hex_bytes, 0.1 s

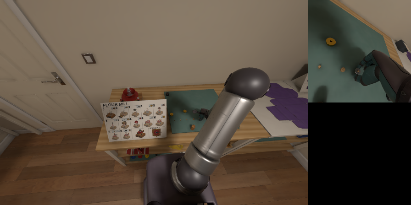R 378 729 454, 0 100 0, 31 0 95, 9, tips 15 29 124, 15 63 126, 7 43 74, -10 40 66, -21 39 59. Base. Camera 758, 0 76 65, 100 0 0

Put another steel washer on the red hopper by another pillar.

800800800800800800F758007EE7FA800800800800800800800800800800800800800800800
